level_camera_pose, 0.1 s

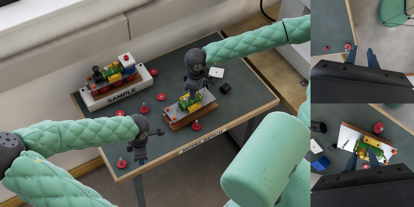R 109 1418 1077, 0 100 0, -38 0 -92, 34. L -109 1381 752, 0 100 0, 12 1 -99, 31. Base. Camera 1552, -3 81 59, 100 4 0
R527855519500600500462500408034 L473845438500600500512501401031 B500500500

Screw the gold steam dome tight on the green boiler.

R527855519500600500459500409034
